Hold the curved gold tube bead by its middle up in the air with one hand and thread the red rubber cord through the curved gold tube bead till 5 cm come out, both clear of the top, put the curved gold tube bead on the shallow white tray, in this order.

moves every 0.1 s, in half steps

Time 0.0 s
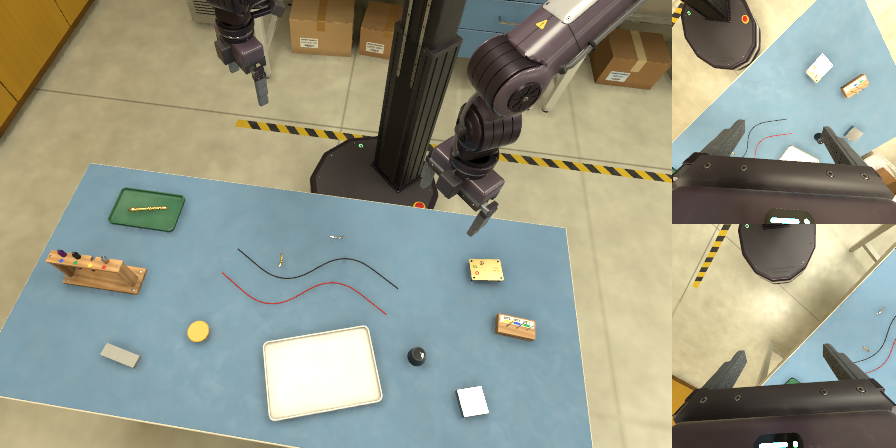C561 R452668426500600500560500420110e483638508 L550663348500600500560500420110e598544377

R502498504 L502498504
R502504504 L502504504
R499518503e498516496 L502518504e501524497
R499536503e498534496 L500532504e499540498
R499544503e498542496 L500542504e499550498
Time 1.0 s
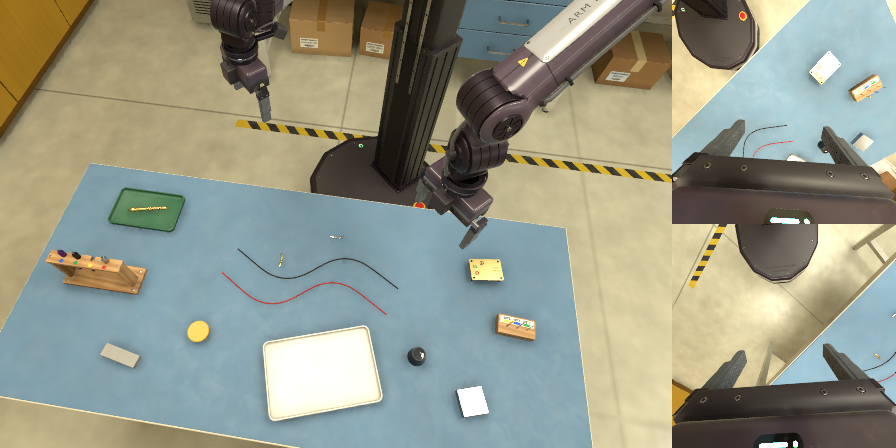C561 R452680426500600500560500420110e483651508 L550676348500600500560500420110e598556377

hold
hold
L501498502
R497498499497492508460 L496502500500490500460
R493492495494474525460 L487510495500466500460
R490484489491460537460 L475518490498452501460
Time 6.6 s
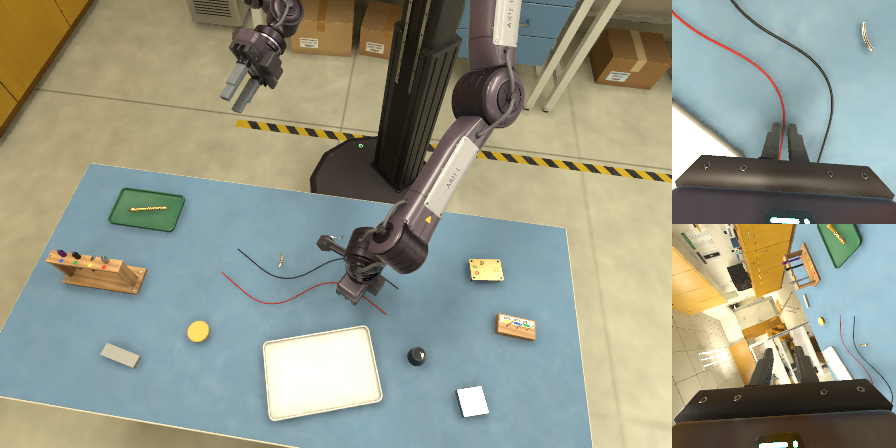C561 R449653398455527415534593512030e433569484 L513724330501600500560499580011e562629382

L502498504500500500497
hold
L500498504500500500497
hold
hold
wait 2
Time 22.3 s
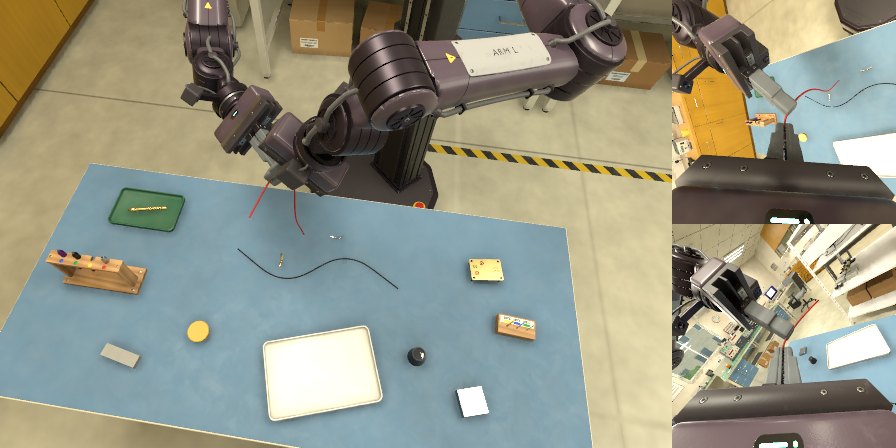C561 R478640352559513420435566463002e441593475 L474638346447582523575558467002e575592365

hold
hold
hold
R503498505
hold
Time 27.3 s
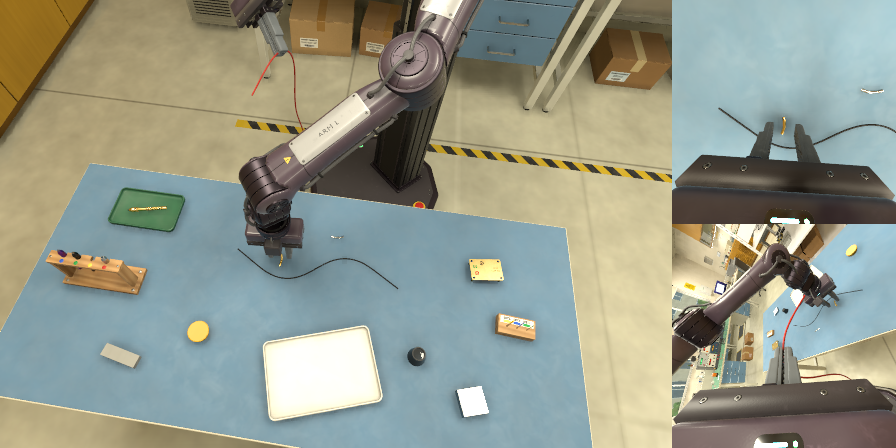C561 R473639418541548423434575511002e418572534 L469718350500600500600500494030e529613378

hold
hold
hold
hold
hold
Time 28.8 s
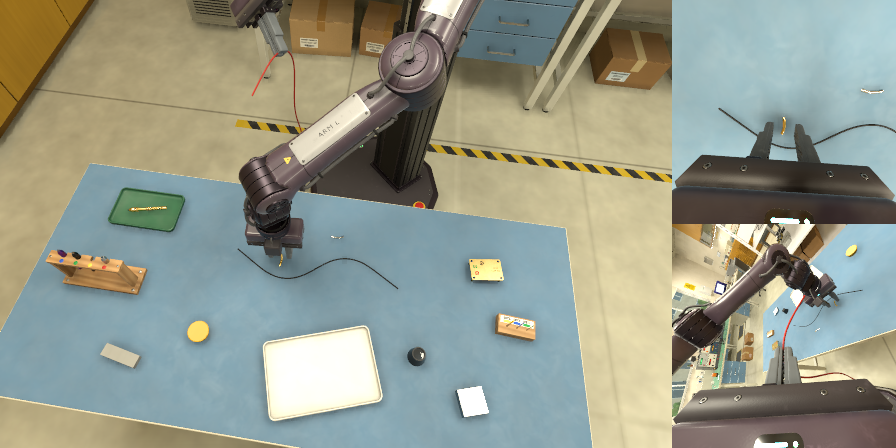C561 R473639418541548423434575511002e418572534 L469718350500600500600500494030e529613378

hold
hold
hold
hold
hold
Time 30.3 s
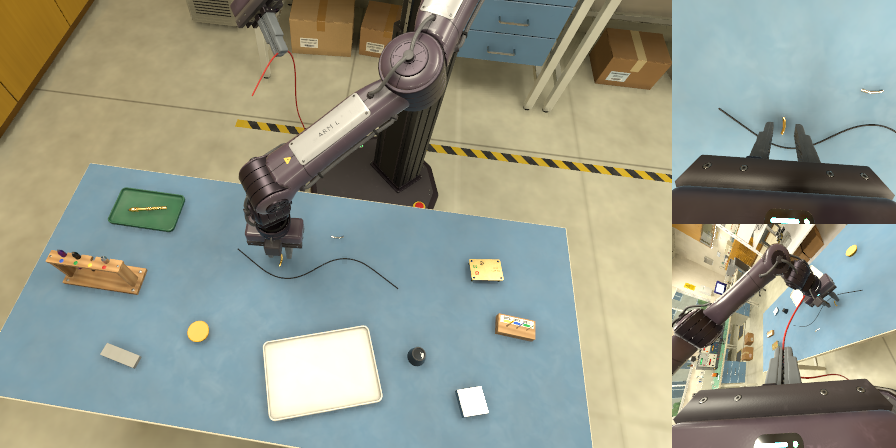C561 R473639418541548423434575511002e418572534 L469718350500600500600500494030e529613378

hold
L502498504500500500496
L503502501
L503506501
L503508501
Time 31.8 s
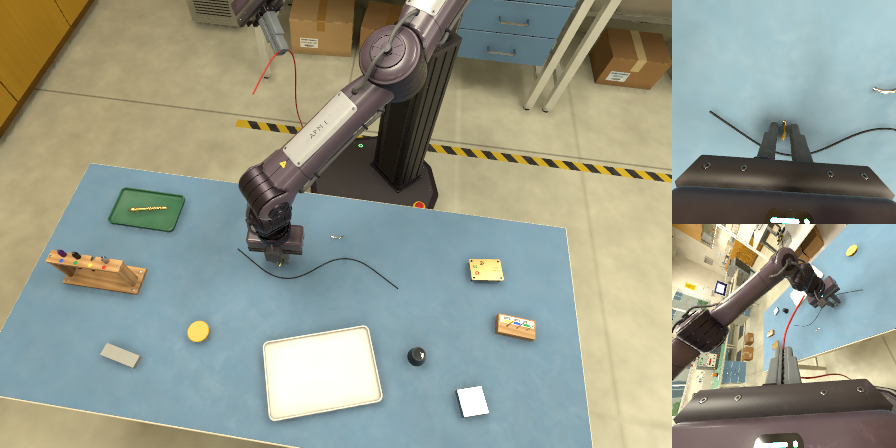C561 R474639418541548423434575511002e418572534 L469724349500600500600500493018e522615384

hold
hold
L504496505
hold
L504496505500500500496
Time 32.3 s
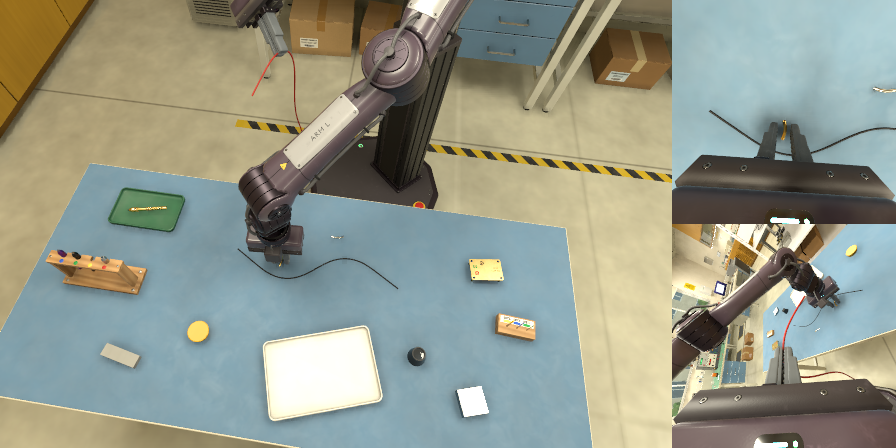C561 R473639418541548423434575511002e418572534 L469724349500600500600500493018e523615383

hold
hold
hold
L504496505498500501496
hold
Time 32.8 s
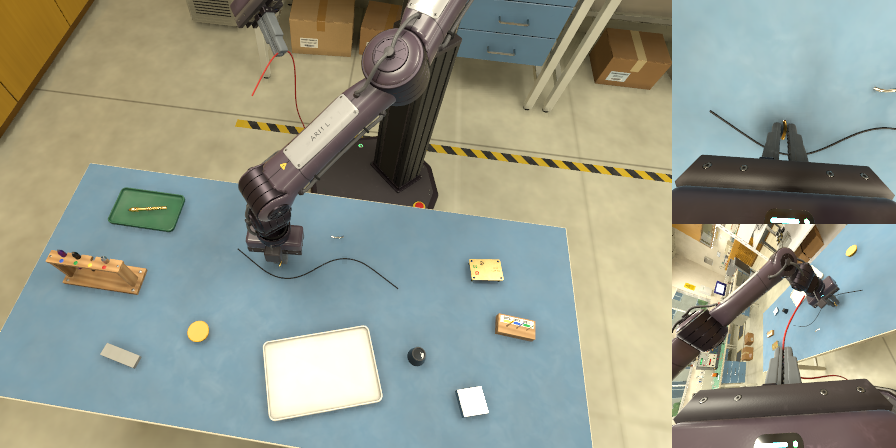C561 R473639418541548423434575511002e418572534 L469724349500600500600500493009e524615383

L505496502501500502497
L504496503
L502498504500500500500
L503498505
L503496505500500500497
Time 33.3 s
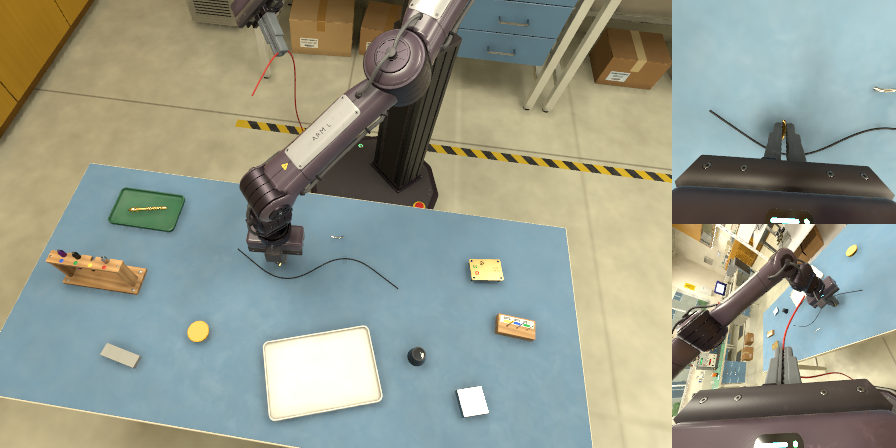C561 R473639418541548423434575511002e418572534 L469724349500600500600500493006e524615383

hold
hold
L504496503500500500505
hold
hold
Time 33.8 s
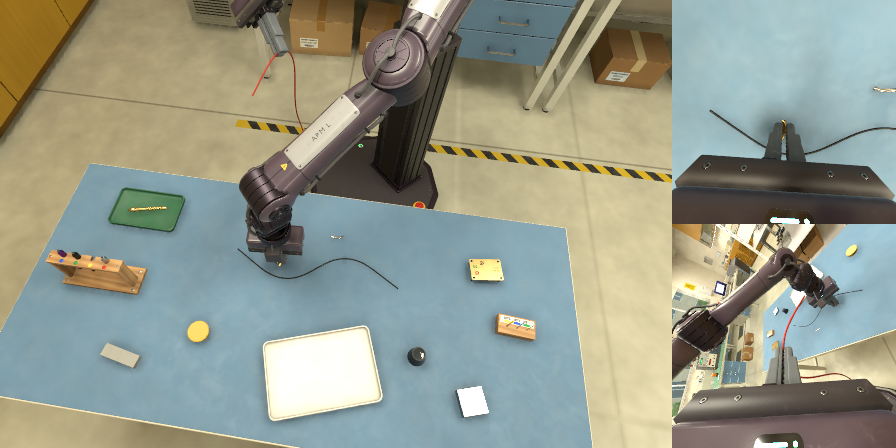C561 R473639418541548423434575511002e418572534 L469724349500600501600500493005e523615383

hold
hold
hold
hold
hold
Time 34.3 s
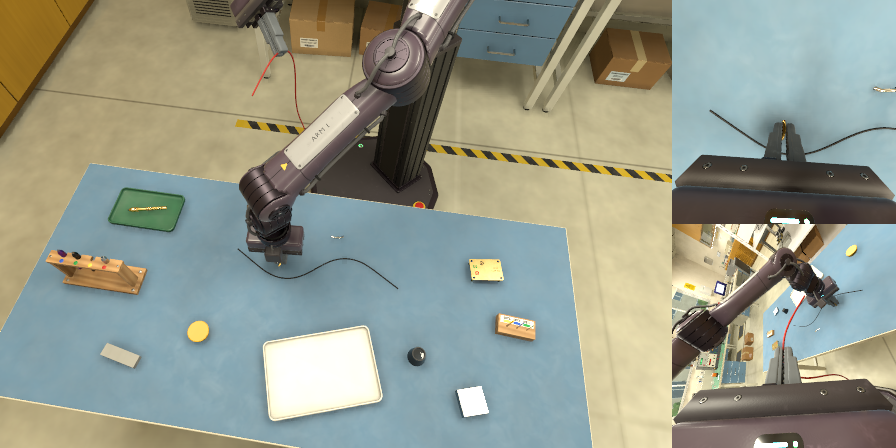C561 R473639418541548423434575511002e418572534 L469724349500600501600500493006e523615383

hold
hold
hold
hold
hold
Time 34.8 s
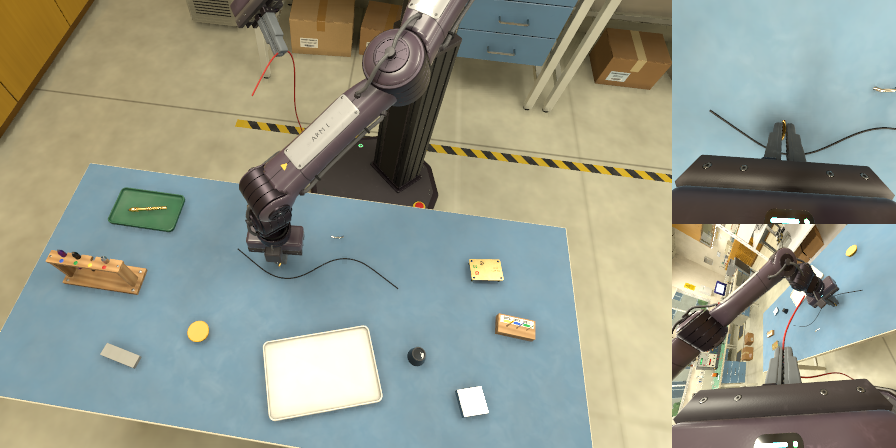C561 R473639418541548423434575511002e418572534 L469724349500600501600500493006e523615383

hold
R504500494 L506478495504504509500
R506502484498502501500 L509454482509510518500
R509502473496504502500 L513426472512514525500
R512504465 L513404472516518530500
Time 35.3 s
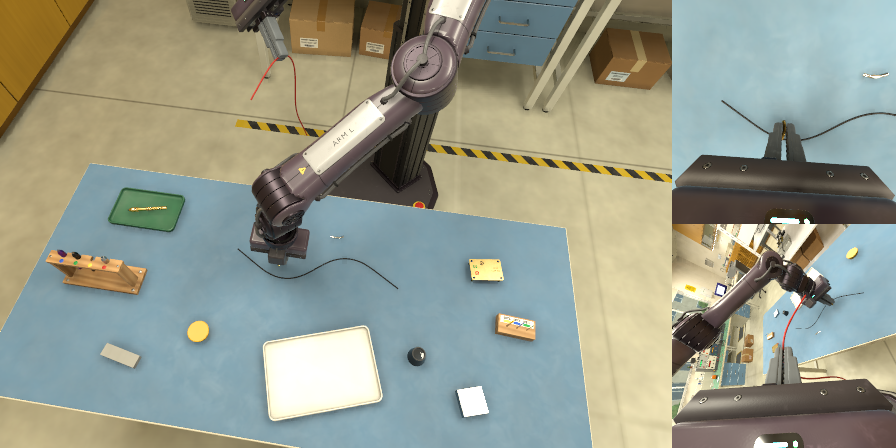C561 R474640414540547422434574511002e418573531 L470715345489599506598512487006e536612374

R511506464497504499500 L508392480518518533500
R510504464 L501388493518518533500
R509504467498502501500 L494386510518520533500e553462477
R507504468496504502500 L487386524518520533500
R507504468 L484386536518520533500
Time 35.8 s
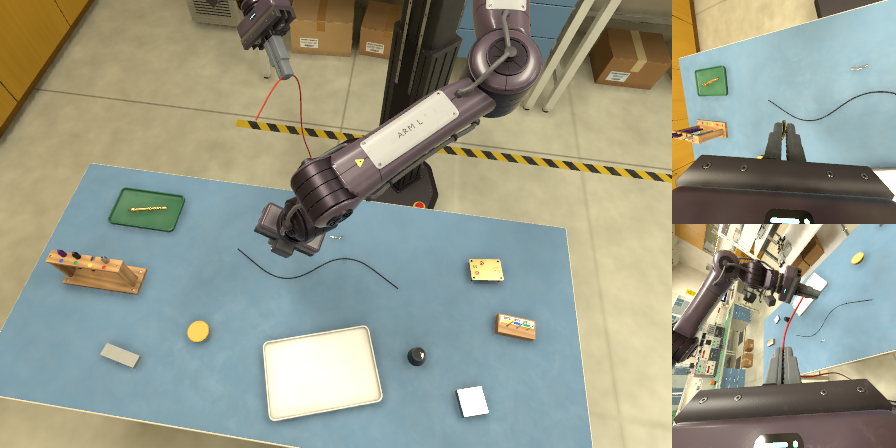C561 R477641403538546420434574512002e418576520 L470685344462589526586544475006e556602366

R509504467497502499500e505506460 L481390544518518533500
R510504464498504501500 L477394553518518533500
R508504465496504502500 L476398560520520533500
R508504470 L475408563517520532500
R505502473497504499500 L475420559517518532500
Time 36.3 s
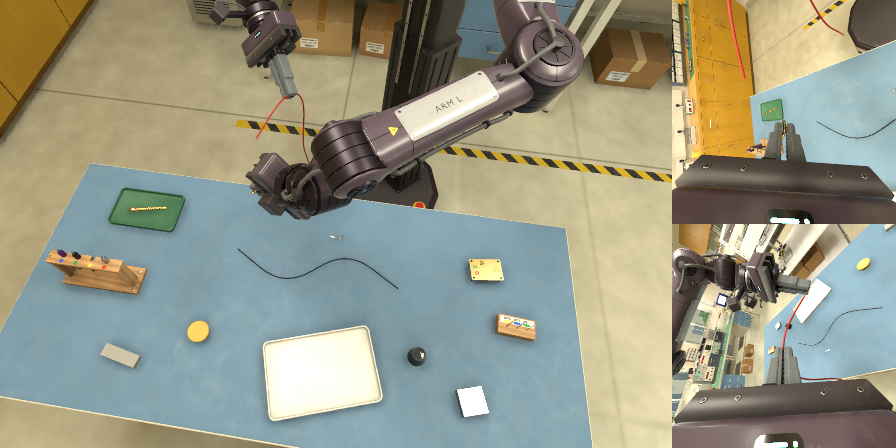C561 R479643393536544418434574511002e420579510 L464657357444568547563572471006e566598365

R504500480497504499500 L481438549518518533500
R504500489498502501500 L488456535517518532500
R503500496498502501500 L495476518511510519500
L500492509503504507500
L501498506
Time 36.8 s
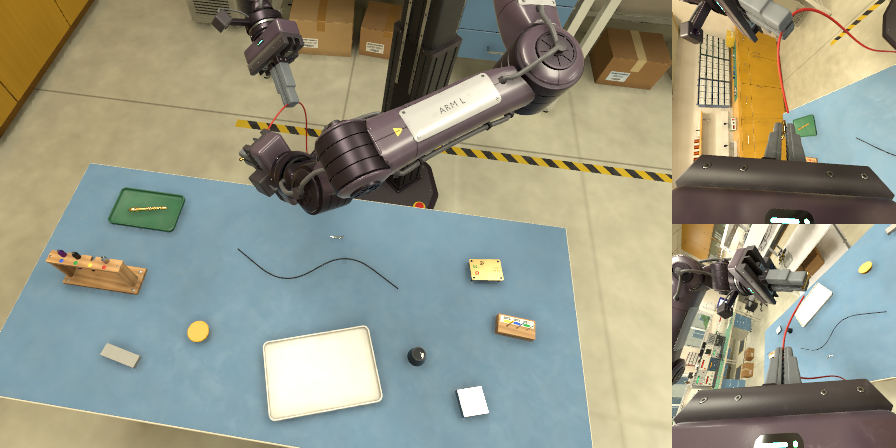C561 R480643389534543416435575512002e421580507 L461647364438549561543587474006e566600366

hold
hold
hold
hold
L500500504
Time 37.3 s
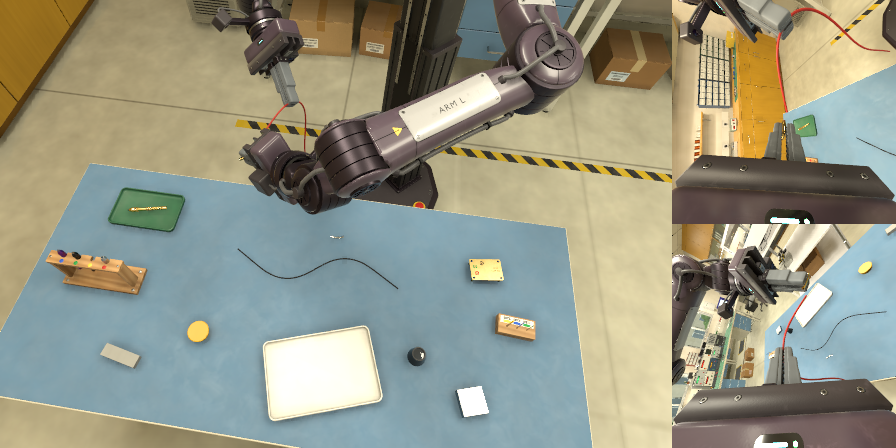C561 R479643389534543416435575512002e421580507 L461647364438549561543586474006e566600366

hold
hold
hold
hold
hold
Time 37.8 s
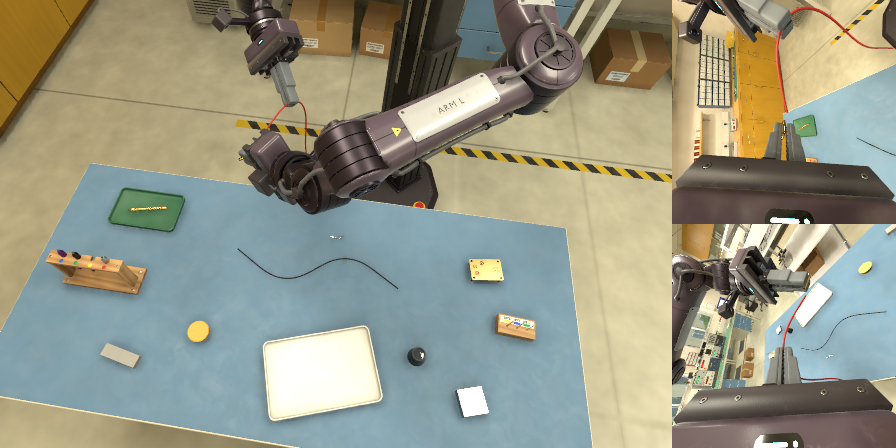C561 R479643389534543416435575512002e421580507 L461647364438549561543586474006e566600366

hold
hold
hold
hold
hold
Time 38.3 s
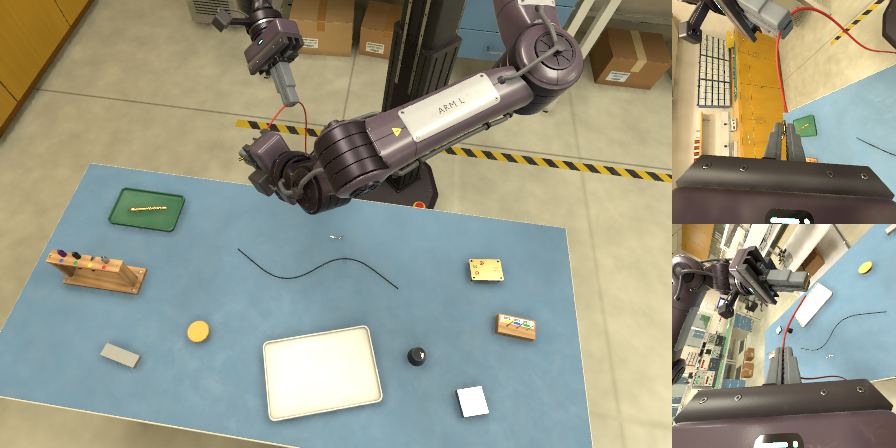C561 R479643389534543416435575512002e421580507 L461647364438549561543586474006e566600366

hold
hold
hold
hold
hold
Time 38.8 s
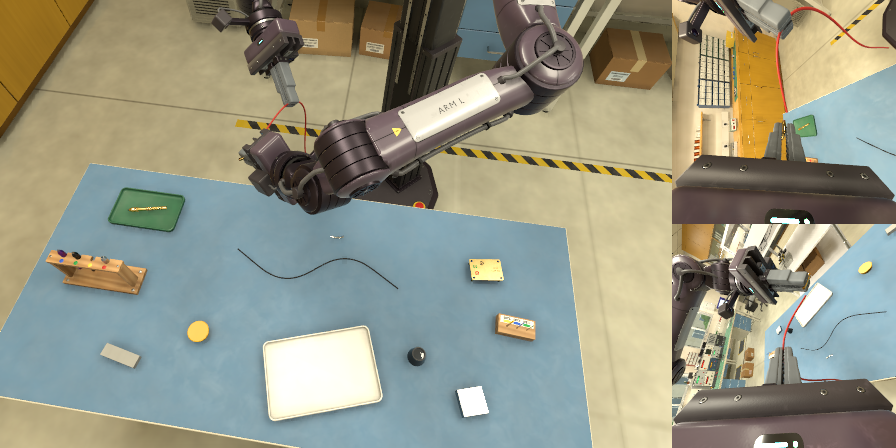C561 R479643389534543416435575512002e421580507 L461647364438549561543586474006e566600366

hold
hold
hold
hold
hold
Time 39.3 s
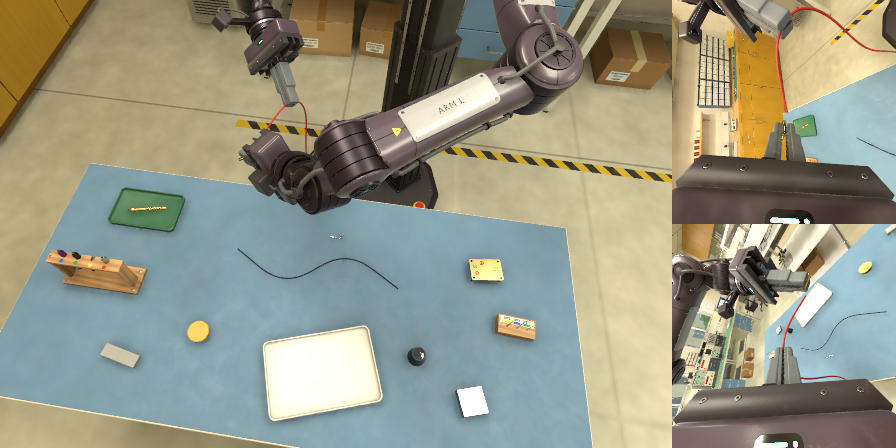C561 R479643389534543416435575512002e421580507 L461647364438549561543586474006e566600366

hold
hold
hold
hold
hold
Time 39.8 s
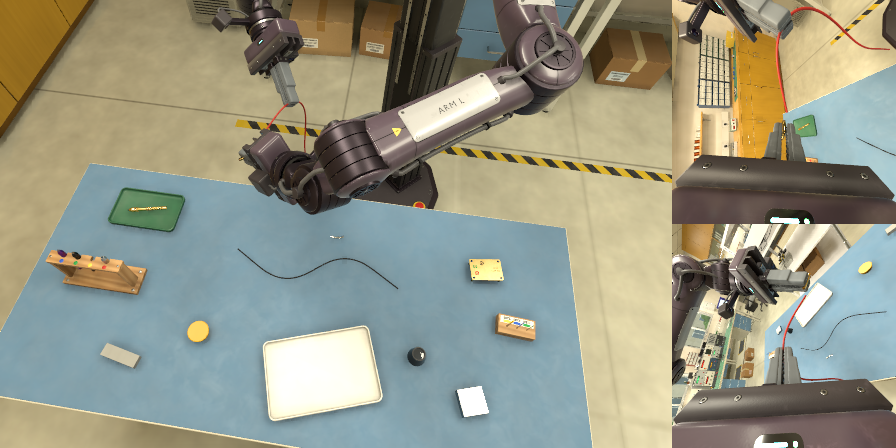C561 R479643389534543416435575512002e421580507 L461647364438549561543586474006e566600366

hold
hold
hold
hold
hold
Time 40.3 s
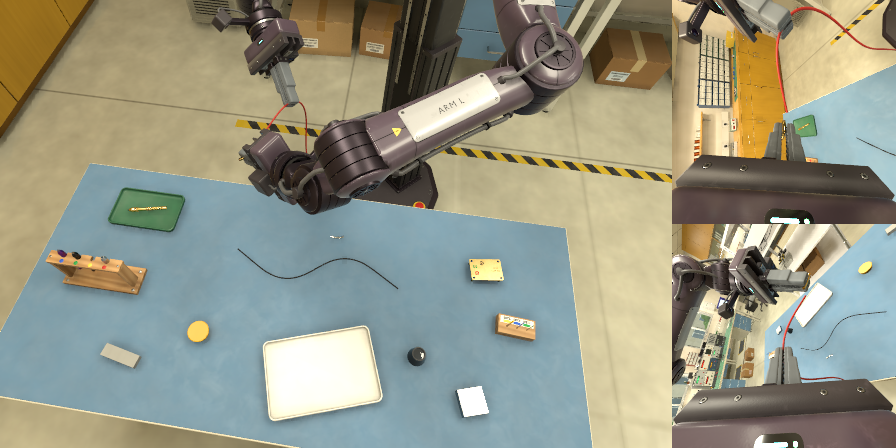C561 R479643389534543416435575512002e421580507 L461647364438549561543586474006e566600366

hold
hold
hold
hold
hold
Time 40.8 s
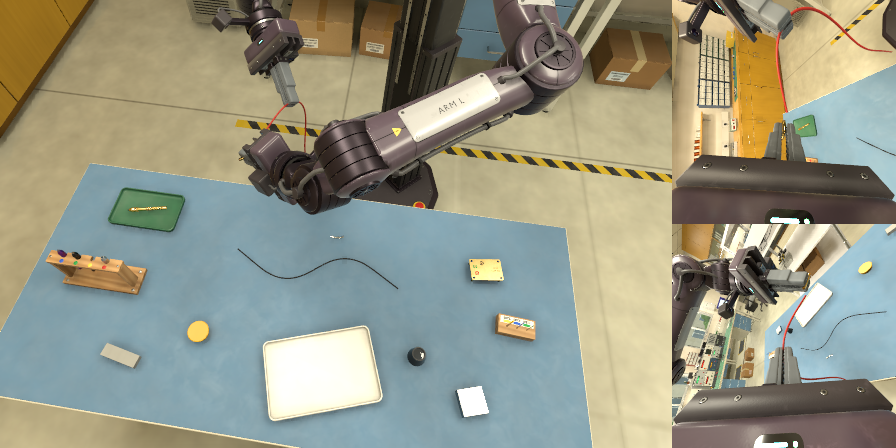C561 R479643389534543416435575512002e421580507 L461647364438549561543586474006e566600366

hold
hold
hold
hold
hold
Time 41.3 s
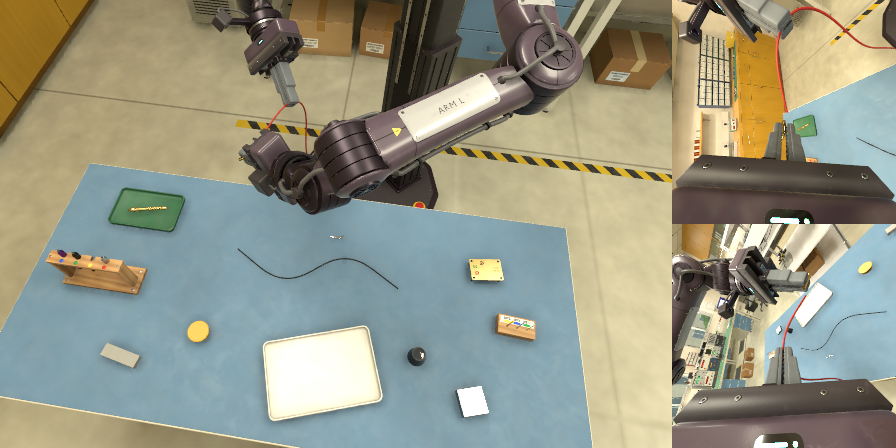C561 R479643389534543416435575512002e421580507 L461647364438549561543586474006e566600366

hold
hold
hold
hold
hold
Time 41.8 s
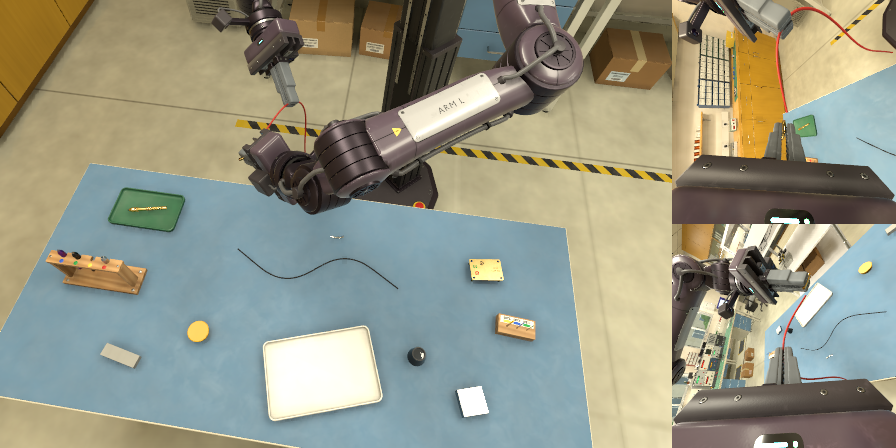C561 R479643389534543416435575512002e421580507 L461647364438549561543586474006e566600366

hold
hold
hold
hold
hold
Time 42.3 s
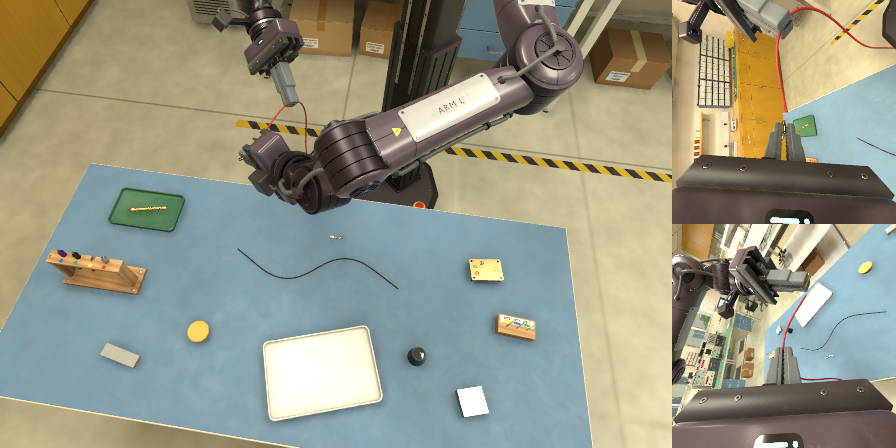C561 R479643389534543416435575512002e421580507 L461647364438549561543586474006e566600366

hold
hold
hold
hold
hold
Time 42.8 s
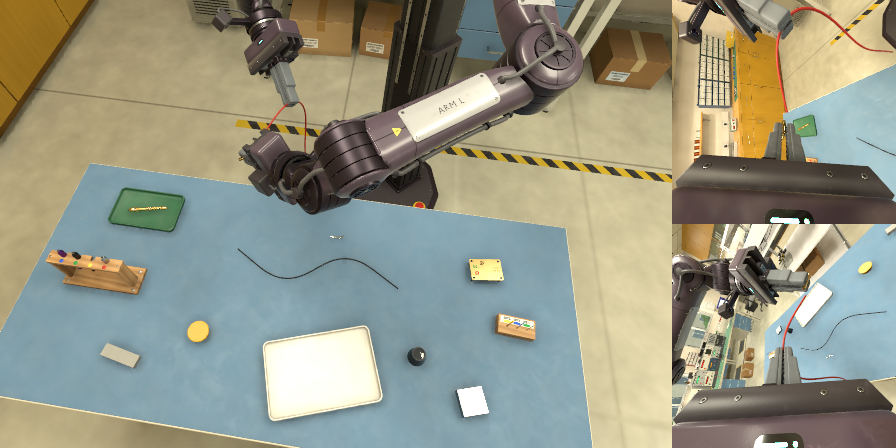C561 R479643389534543416435575512002e421580507 L461647364438549561543586474006e566600366

hold
hold
hold
hold
hold
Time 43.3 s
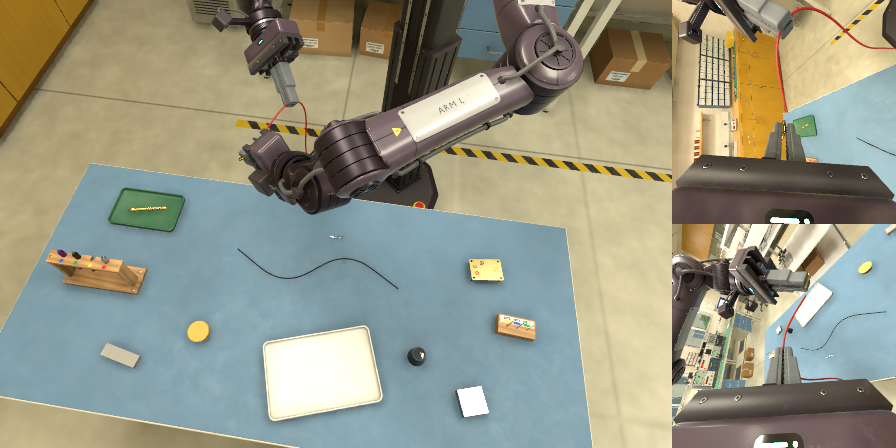C561 R479643389534543416435575512002e421580507 L461647364438549561543586474006e566600366

hold
hold
hold
hold
hold
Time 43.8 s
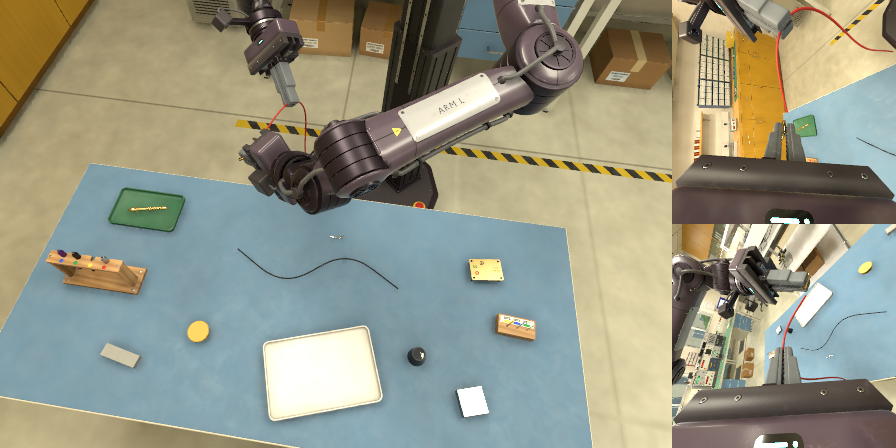C561 R479643389534543416435575512002e421580507 L461647364438549561543586474006e566600366

hold
hold
hold
hold
hold
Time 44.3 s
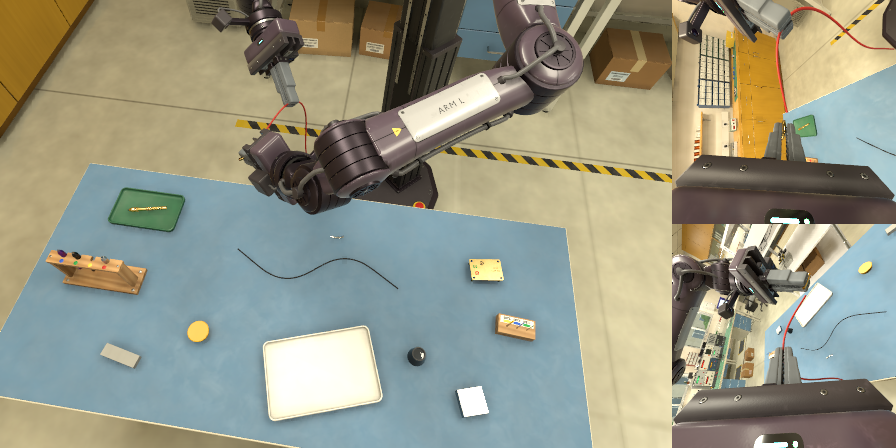C561 R479643389534543416435575512002e421580507 L461647364438549561543586474006e566600366

hold
hold
hold
hold
hold
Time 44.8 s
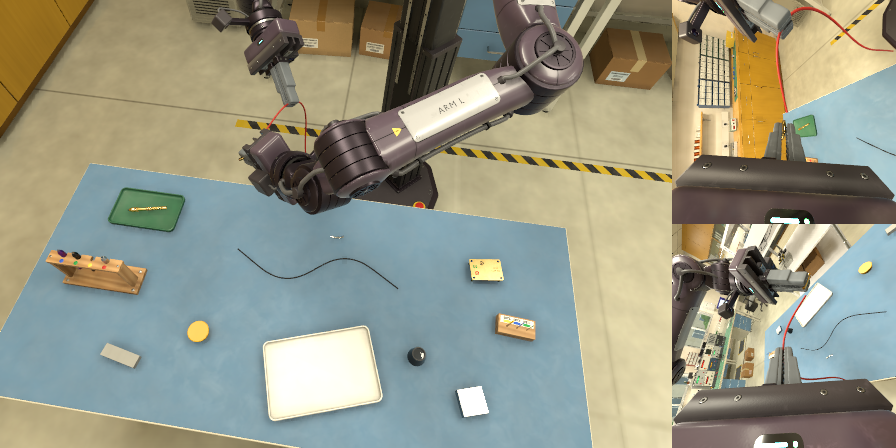C561 R479643389534543416435575512002e421580507 L461647364438549561543586474006e566600366

hold
hold
hold
hold
hold
hold
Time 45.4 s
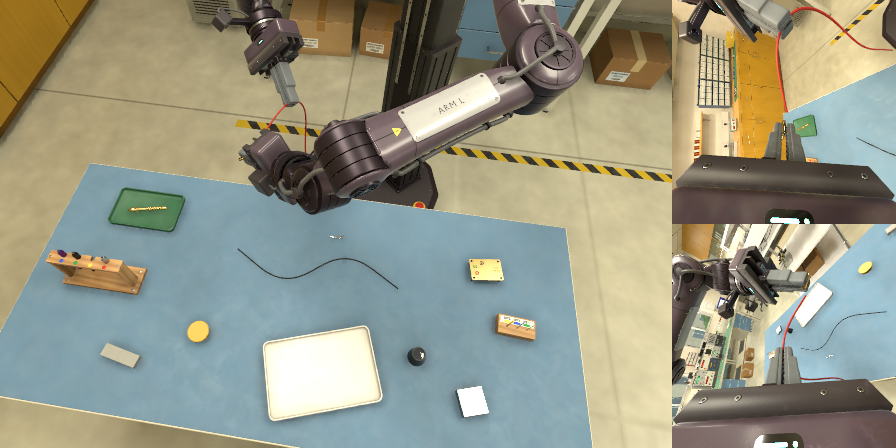C561 R479643389534543416435575512002e421580507 L461647364438549561543586474006e566600366

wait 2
L502502508
L503506512
L503506512
L503504512
hold
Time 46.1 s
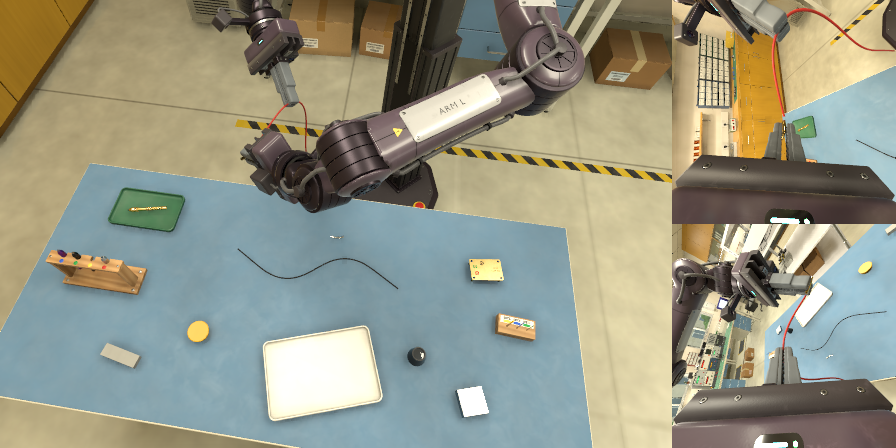C561 R480643389534543416435575512002e421580507 L461649366438549561543586474006e567601366

hold
hold
hold
L503498505
hold
L503496507
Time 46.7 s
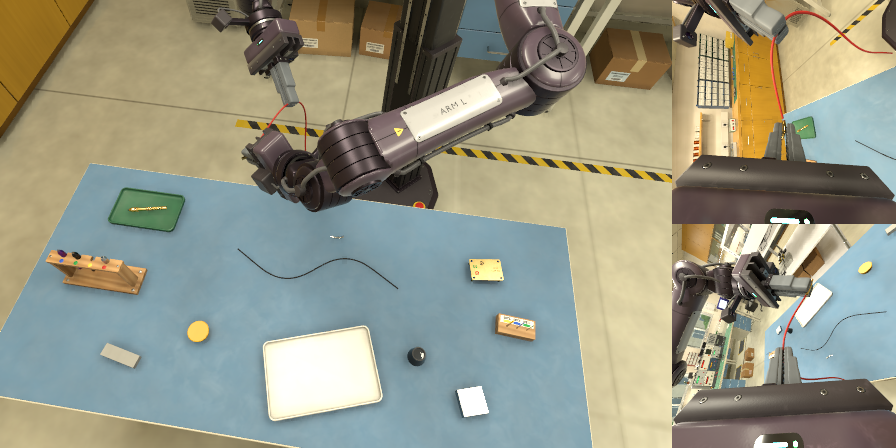C561 R479643389534543416435575512002e421580507 L461649366438549561543586474006e568601366

hold
L504496509
L505494511
L506494513
R501498502502500499500 L506496513
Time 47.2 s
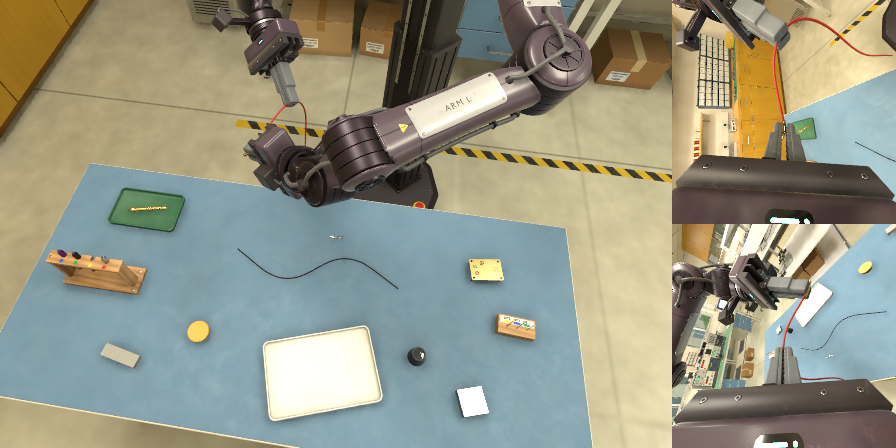C561 R479643389534543416435575512002e421580507 L462648368438549561543586474006e570601366

R499496498509506491500
R496494495516514483500
R496492495522518481500
R497494495524518480500
R497494495524518480500e508486479
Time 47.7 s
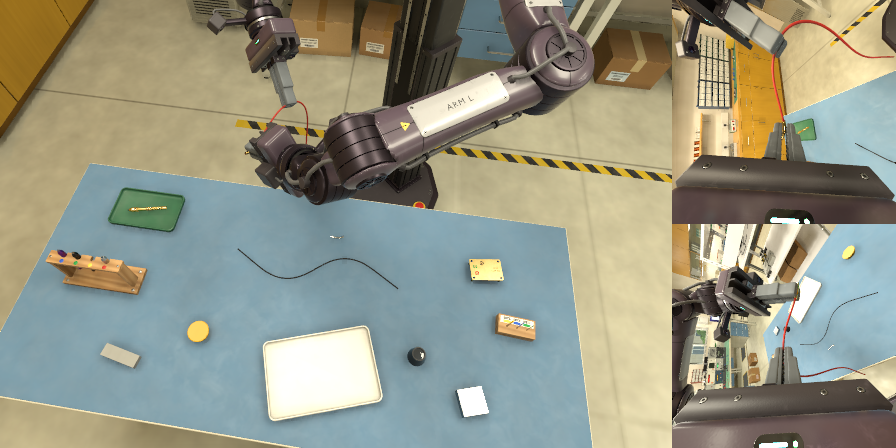C561 R479642388531551420449580531002e421579505 L463648368438549561543586474006e570601366

R497496495522516481500
R495498494512510488500
R492502493
R491502491
R491502491502498499500
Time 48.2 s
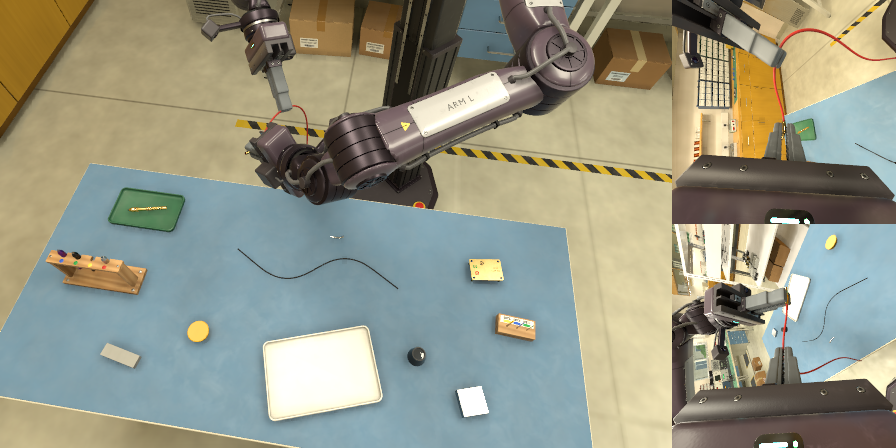C561 R477643385529556423459581543002e422578502 L463648368438549561543586474006e570601366

R493504490511492495500
R492504488517488490500
R490502489520486486500
R489504492520484486500 L502498504
R489502490521484488500
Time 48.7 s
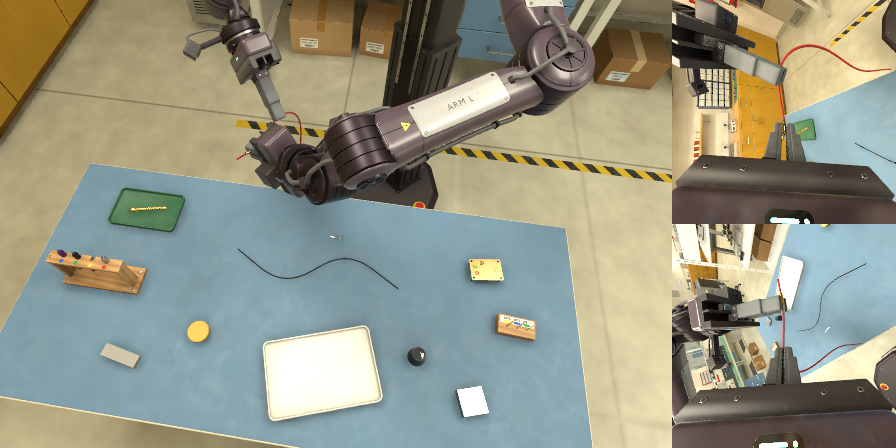C561 R474644381543563436462577550002e425577496 L463648368438549561543586474006e570601366

R491502491519486489500
R496500495512492492500
hold
hold
hold
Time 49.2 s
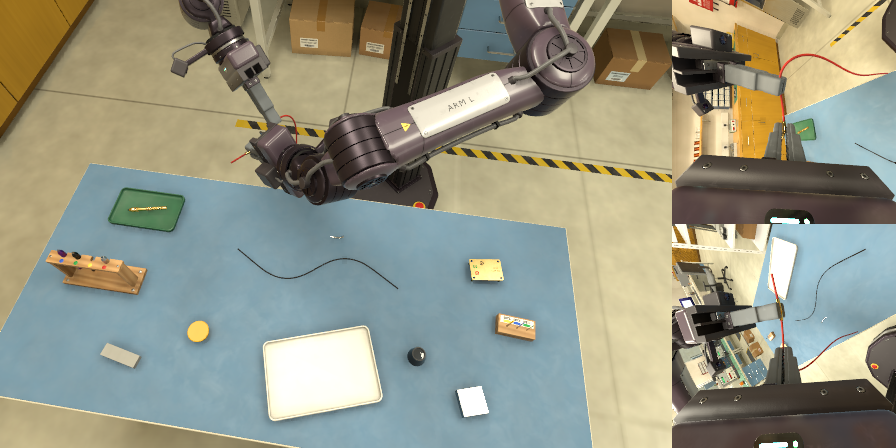C561 R473645379551566445463575555002e427576491 L463648368438549561543586474006e571601366

hold
hold
hold
hold
hold
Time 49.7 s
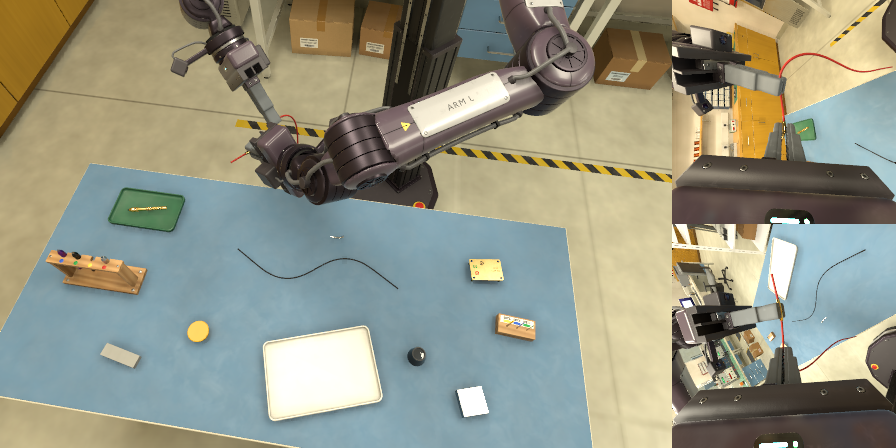C561 R473645379551566445463575555002e427576491 L463648368438549561543586474006e570601366

hold
hold
hold
hold
hold
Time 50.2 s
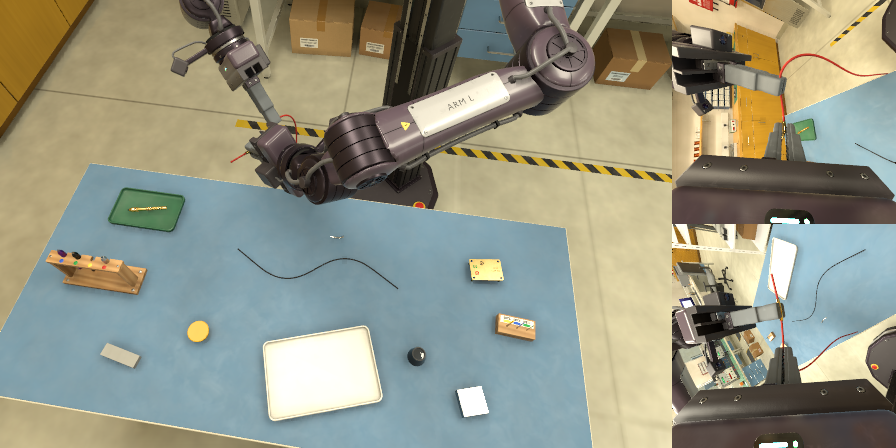C561 R473645379551566445463575555002e427576491 L463648368438549561543586474006e570601366

hold
hold
hold
hold
hold
